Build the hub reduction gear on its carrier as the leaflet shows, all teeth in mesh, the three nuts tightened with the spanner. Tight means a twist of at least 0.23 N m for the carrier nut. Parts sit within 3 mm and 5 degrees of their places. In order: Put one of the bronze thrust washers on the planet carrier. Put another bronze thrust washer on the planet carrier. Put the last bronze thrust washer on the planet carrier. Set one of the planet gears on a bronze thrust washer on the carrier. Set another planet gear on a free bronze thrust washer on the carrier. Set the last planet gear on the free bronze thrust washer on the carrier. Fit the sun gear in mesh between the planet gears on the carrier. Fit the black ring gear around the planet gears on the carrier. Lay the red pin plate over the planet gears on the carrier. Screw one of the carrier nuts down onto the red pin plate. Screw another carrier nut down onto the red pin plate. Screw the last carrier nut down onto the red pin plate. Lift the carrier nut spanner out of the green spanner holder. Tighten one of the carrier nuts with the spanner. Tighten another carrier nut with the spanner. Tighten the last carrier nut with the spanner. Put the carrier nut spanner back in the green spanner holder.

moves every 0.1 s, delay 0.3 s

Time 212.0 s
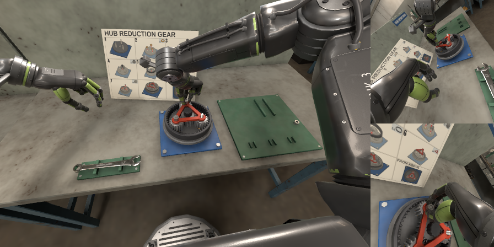C550 R501593357500600500551500586009t515533625i524557625m507559626r490543556l478542551e557515314 L428575330516598508415518450026t515473624i523433626m506433625r490460566l479461559e379569256 E491550

R501500498500553500500
R501500498500553500500t500513496i499496499m500493497
R501500498500539500500t500506499i499498500m500497499
Rt500499500i500501500m499500500
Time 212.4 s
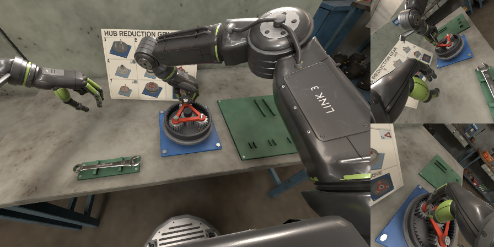C550 R502593356500600500599500514009t515533625i524556625m507559626r490543556l478542551e542525316 L428576330515598508415518451026t515473624i523433626m506433625r490460566l479461559e379569256 E491550

Rt500498500i500502500m500502500
R501500498500497501500t500496500i500504500m500504500
R501500499500483501500t500493500i500509500m500509500r500498502l500499502
R501500500500463500500t500493500i500510500m500510500r500499504l500499503
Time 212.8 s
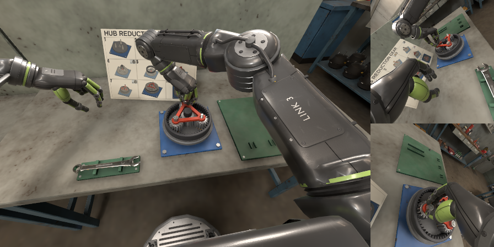C550 R502593356501600500595499469011t515532625i524557625m507560626r490543556l478542551e533533316 L428576330515598508415517450026t515473624i523433626m506433625r490460566l479461559e379569256 E491550

R502499499500451500500t500497499i500506500m500509499r500498507l501498506
R502499499500448501500t500501499l500499503
R502499500500447501500m500502500r500500504l501498503
R501499500500447500500m500498501r500500502l501499503
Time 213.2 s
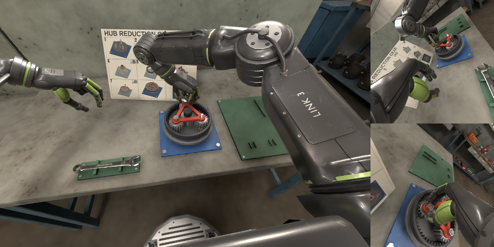C550 R501593356501600500600499497025t515525625i524565625m506566625r490542558l478541552e538530316 L428576330516598508415518450026t515473624i523433626m506433625r490460566l479461559e379569256 E491550

R501499499500447500500m500497500r500500502l501499503
R501499499499447500500m500497500
R501499499499447500500t499500501r500499502l500500501e546498494
R501499499500447501500
